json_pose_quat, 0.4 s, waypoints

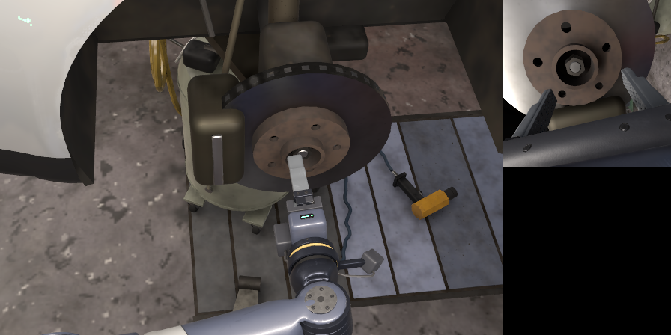R 506 276 1492, 1 99 -13, 12 -13 -98, 86. Camera 358 -325 2355, 8 59 -80, 99 -11 2
{"arm": {"position": [0.506, 0.276, 1.492], "rotation": [0.658, -0.751, -0.041, -0.041], "gripper": 0.086}}

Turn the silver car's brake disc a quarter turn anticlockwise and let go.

{"arm": {"position": [0.523, 0.284, 1.498], "rotation": [0.705, -0.706, -0.042, -0.047]}}
